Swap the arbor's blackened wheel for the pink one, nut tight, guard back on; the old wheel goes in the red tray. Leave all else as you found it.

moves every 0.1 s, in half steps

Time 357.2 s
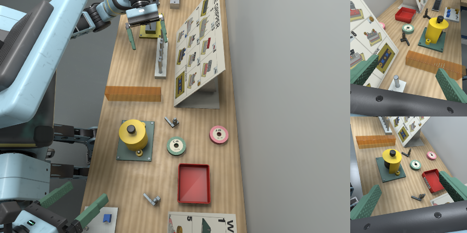C566 R452628261549555567586457473110e412663185 L480650391523553419403514482110e414674452

hold
R500494500 L500494500
R498480499e509486504 L500480500e497476503
R498464499501500498500e513472505 L498462499501500498500e492456503
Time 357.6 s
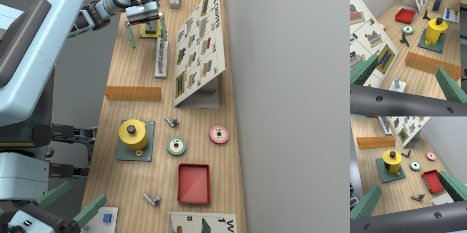C566 R452624261549555568586456473110e413661185 L480646391524553419403515482110e414672452

R498452499e509458504 L497448501e494446504
R498448499e506450500 L498448499e497446501
R500452500e504454501 L500452500e496450499
R500456500e504458501 L500454500e494450498
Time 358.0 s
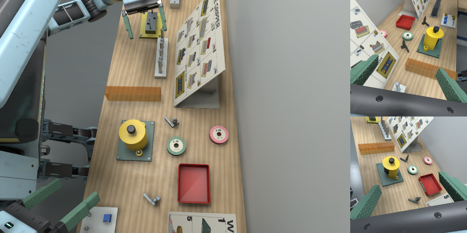C566 R452614261550554568586456473110e415651185 L479635391524553419403515482110e413660453

R500460500e503460503 L500460500e492452499
R502466501e504468506 L502468501e490458498
R504480501e507484509 Le486468497
R504498501499500502500e505498509 L502502501499500502500
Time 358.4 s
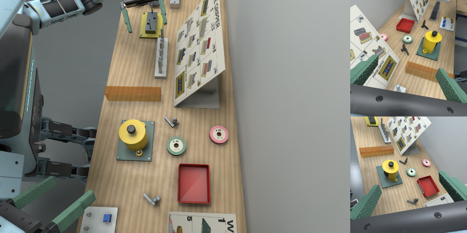C566 R452607261549555568586456473110e416644186 L479629391524553419403515482110e411651452

hold
hold
hold
hold
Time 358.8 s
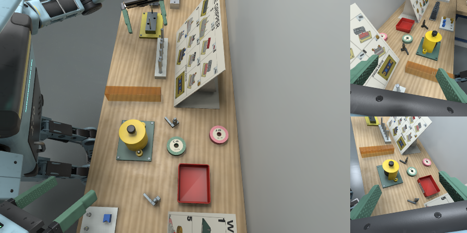C566 R452608261549555567586457473110e416645187 L479630391523553419403514482110e410651452

L498504478506502500460
L493512452512506503460
L491520427518508503460
L487524410522510505464
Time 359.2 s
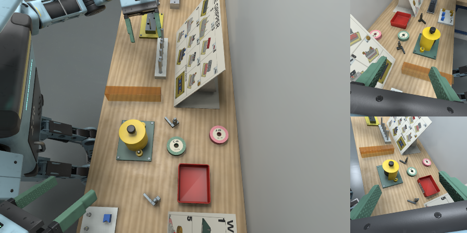C566 R452608261549555567586457473110e416645187 L478633379518562424402514488074e415650449

L484524405524512505500
L485526403526512504500
L484528401526512504500
L483526403524512505500
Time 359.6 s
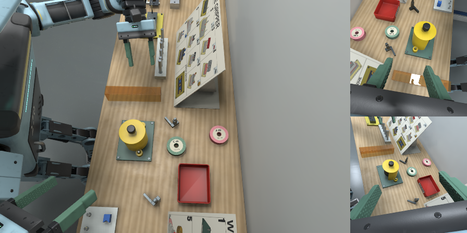C566 R452608261549555567586457473110e416645187 L475639357509576436401511499060e428646438

L485526403524512505500
L487526404524512503500
L485526403524512503500
L484524405526510504500
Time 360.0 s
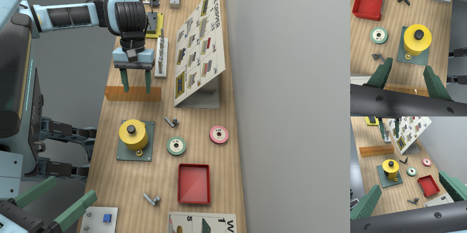C566 R452608261549555567586457473110e416645187 L473645336500587451401506510060e440641421

L485524408524510503500
L488522418522510505500
L489518435516508504500
L492510456510506502500
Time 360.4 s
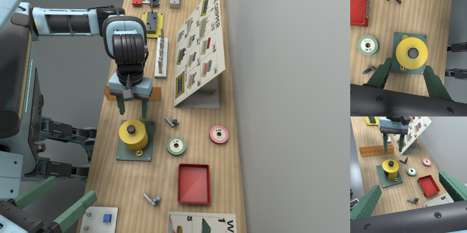C566 R452608261549555567586457473110e416645187 L470650319494593465401500517060e447635402

L497506480
L500500496503500499500
hold
hold
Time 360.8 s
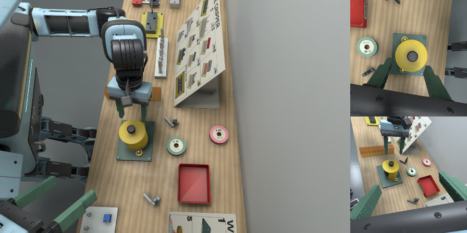C566 R452608261549555567586457473110e416645187 L470650318494594467402500518060e448634399

L494518493
L488538487
L484546485497500501500
L486544486
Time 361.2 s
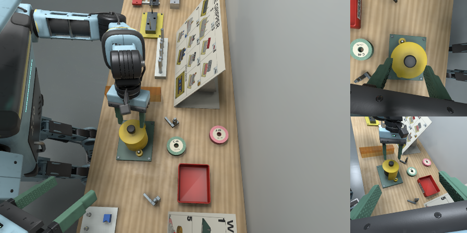C566 R452608261549555567586457473110e416645187 L468658315494594466402500518060e447638399

L491540490
L495536491
L499532493
L499526493
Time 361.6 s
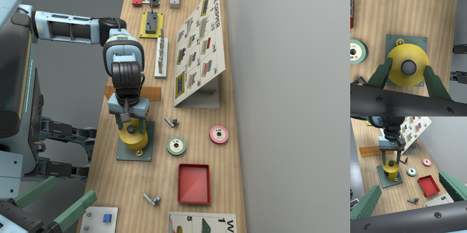C566 R452608261549555567586457473110e416645187 L467666313494594466402500517060e446643398

L500516496
hold
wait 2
R500500500500500500460 L500500500500500500460
R500500500500500500460 L500500500500500500460
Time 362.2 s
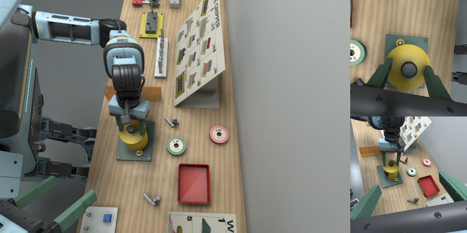C566 R452608261549555567586457473110e416645187 L467667313494594466402500517058e446645398

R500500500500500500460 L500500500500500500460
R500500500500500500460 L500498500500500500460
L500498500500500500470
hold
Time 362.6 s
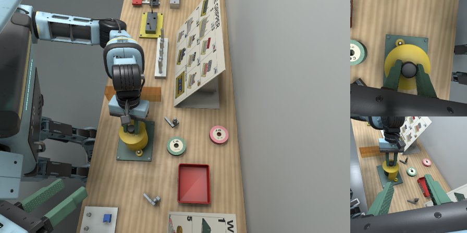C566 R452608261549555567586457473056e416645187 L467667313494594466402500517027e446645398

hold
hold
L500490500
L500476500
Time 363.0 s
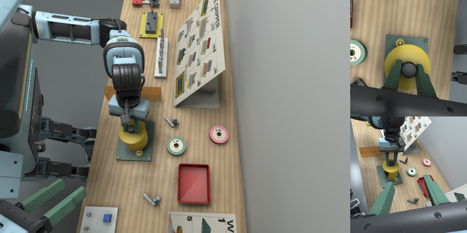C566 R452608261549555567586457473056e416645187 L467666313494594466402500518027e446644398

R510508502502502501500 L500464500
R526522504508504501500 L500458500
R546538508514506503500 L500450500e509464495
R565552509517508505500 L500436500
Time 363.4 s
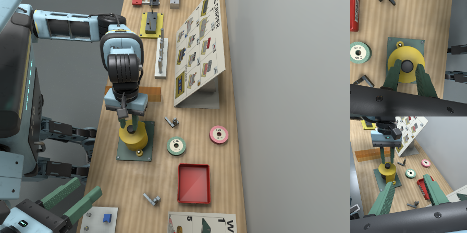C566 R460614262550551570586461467056e416651189 L467655313494594466402500517024e447639397

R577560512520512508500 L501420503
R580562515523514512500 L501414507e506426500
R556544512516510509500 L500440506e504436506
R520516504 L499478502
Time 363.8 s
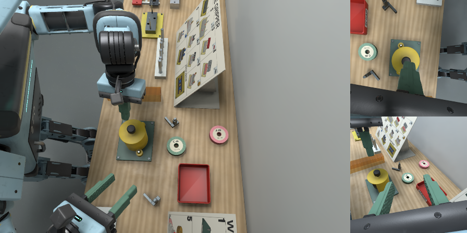C566 R474625265552546572585472456056e415664195 L467641314494594466402500518000e449625397

L500500500
hold
hold
L500520500500500500540
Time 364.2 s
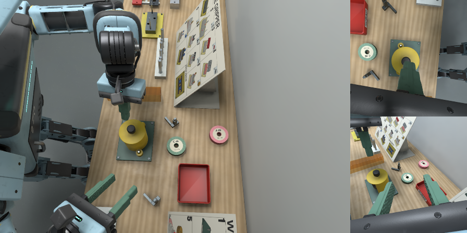C566 R474625265553546572585471456056e415665195 L467641314494594466402500518000e449625397

L499540497500500500540
L499552497500500500540
L501554498500500500539
L501556498
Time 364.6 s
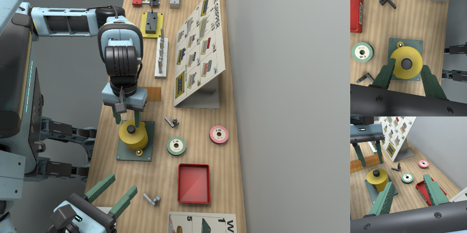C566 R474625265553546572585471456056e415664195 L467652313494594466402500517056e448632398

L499556497
L499556497501500498500
L501554498
L501544498
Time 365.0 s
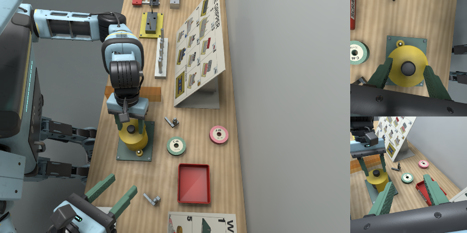C566 R474625265553546572585471456056e415664195 L467664313494594466402500517059e447639399

L500532500
L500518500
hold
hold
L500500500500500500460
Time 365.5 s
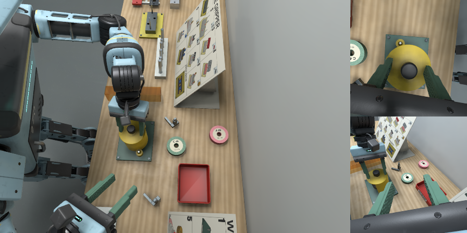C566 R474625265553546572585471456056e415664195 L467668313494594466402500517059e446642400

L500500500500500500460
L499500502500500500460
L499498502500500500460
hold
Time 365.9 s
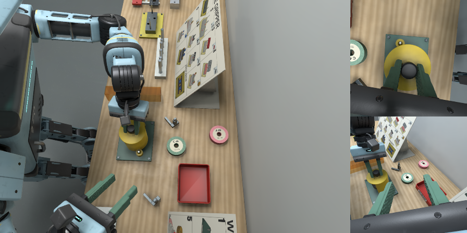C566 R474625265553546572585471456056e415664195 L467668313494594466402500517027e446642400

hold
L500498500
L500492500
L500484500
L500480500
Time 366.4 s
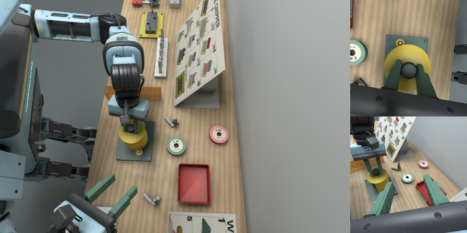C566 R474625265553546572585471456056e415664195 L467666313494594466402500517027e446641399

L500482500
L500482500
L500480500
L500480500
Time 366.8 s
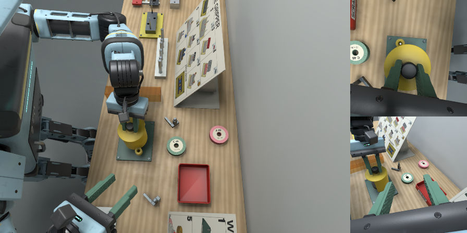C566 R474625265553546572585471456056e415664195 L467662313494594466402500517027e447639399

L500482500
hold
hold
hold
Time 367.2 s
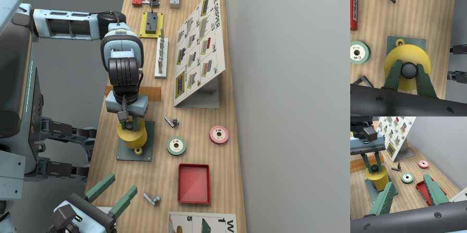C566 R474625265553546572585471456056e415664195 L467660313494594466402500517027e447637399

R506504502502502501500 L500474500e503480499
R516512504506504502500 L500448500e506464496
R539532511511510511500 L500424500e506452490
R560550516518516520500 L500414504e505450487
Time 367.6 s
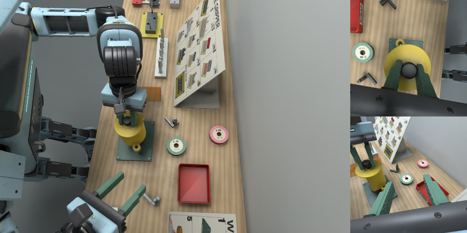C566 R480630267554545572584479450056e415666196 L467648313494594466402500518027e448631397

R563550521518520525500 L503414525e501446507
R555546524515520528500 L501430550500496500500e495442545
R542534525510522528500 L502456581500494500500e485448580
R529528525508522529500 L500482601500494500500e475470600
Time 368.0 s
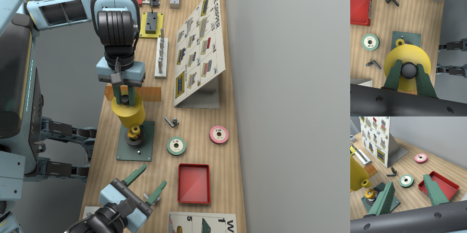C566 R491639272555549568577502436056e418666197 L467635326496594466401501515027e447619406

R518522525504522527500 L501494608500492500500e468492599
R512520524501522529500 L502498607499492502500e466506590
R504516523501522530500 L502498607499494502500e460500589
R497514524499522530500 L502498607500494500500e451490590
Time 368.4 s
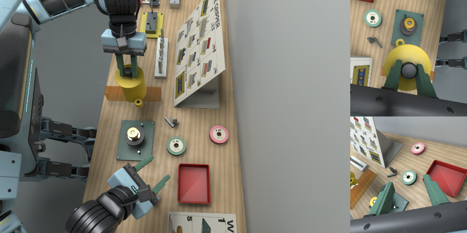C566 R493644278553561560563519425056e426661198 L467635350497594465400500509027e439619427

R490510524495524528500 L500494606501492498500e451496579
R486510524494524530500 L501494604500492500500e450504570
R483510526494522530500 L502496602502492501500
R481508525493522527500 L502496596502494501500
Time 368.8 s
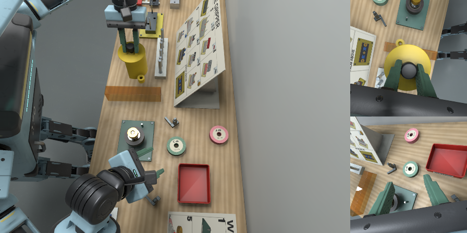C566 R490646283547574548543528414056e438656203 L466634373499594466400500503027e427619443

R477510525491524527500e552480536 L500498574500496500500
R474510526491524527500e549464528 L499498549500496500500
R474510526491524527500e543452522 L501498524
R474512526491524527500e542452524
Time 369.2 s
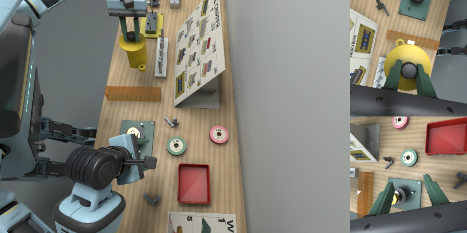C566 R484648289539586534521528406056e448649210 L466634382500594466400500501027e421620450

R472514527491526527500e541454527
R471516529490526526500e539456531
R472514532490526524500e538456535
R471518534490526524500e535458536
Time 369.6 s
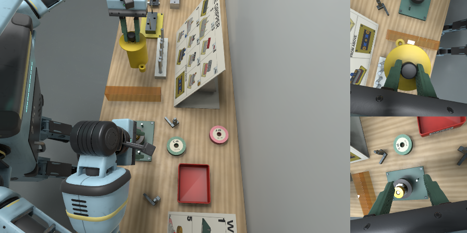C566 R477652296527594520496522403056e457639217 L466634382500594466400500501027e421620450

R471522536490526524500e532460539
R472522538491526522500e530460542
R473526541491528522500e529462546
R475530542489528522500e527466550
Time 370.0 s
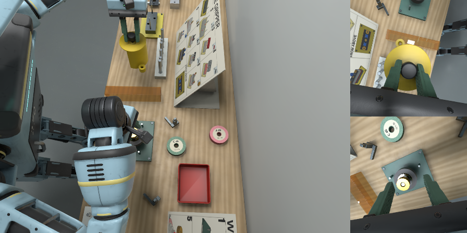C566 R471658305513599508473511404056e464630226 L466634382499594466400500501027e421620450

R479528541490526520500e524470548
R482530540493524519500e519476544
R487526533495520513500e514478536
R491520527496514509500e510480528
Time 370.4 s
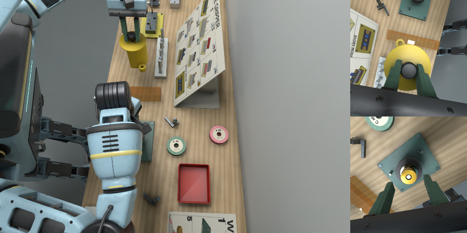C566 R468664313502600501456501410056e468624236 L466634382500594466400500501027e421620450

R494510515498506506500e506488513
R499502504
hold
R501502498500500500500
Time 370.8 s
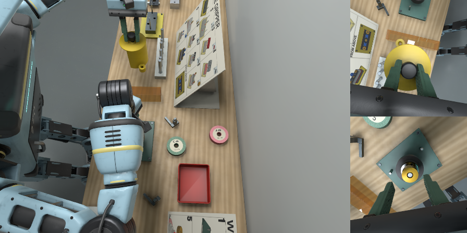C566 R467665314500600500455500411056e469623238 L466634382500594466400500501027e421620450

R500502500500500500494
R499514497
R498528495
R500538496
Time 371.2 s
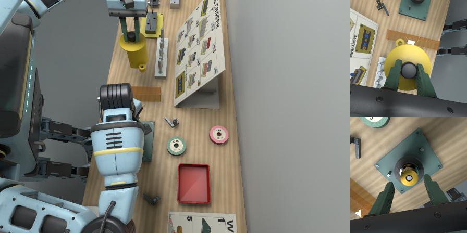C566 R467669313500600500455500411053e468625237 L466634382500594466400500501027e421620450

R501538496
R501530498
R500522500
R497512501
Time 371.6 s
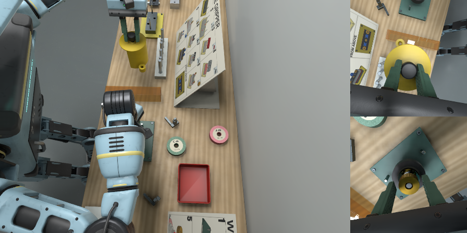C566 R467675313500600500455500411050e468629237 L466634382500594466400500501027e421620450

hold
hold
hold
R502500501500500500460
R503500499500500500460
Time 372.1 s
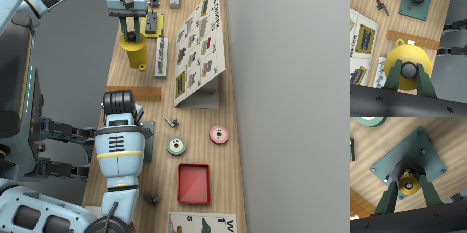C566 R467675313500600500455500411036e468629237 L466634382500594466400500501027e421620450

R501500498500500500460
R502498501500500500490
R502498501500492500490 L500498500
R502498501501478498490
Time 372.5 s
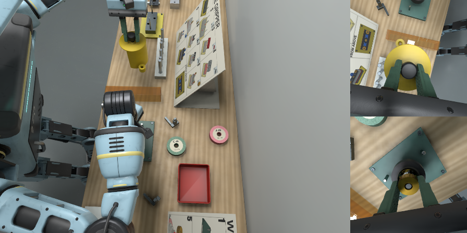C566 R467675313500600500459500409035e468629237 L466634382500594466400500501027e421620450

R502498501500458500500
R499498502500440500500
R499500502500424500500
R499500502499408502500e501494498
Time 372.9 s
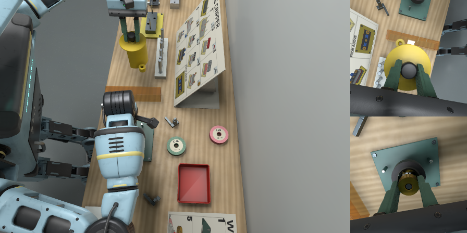C566 R467675313501600500507500400034e468629237 L466634382500594466400500501027e421620450

R499500502499400502500
R499500502499398502500
R500500500499398502500
R500500500499398502500
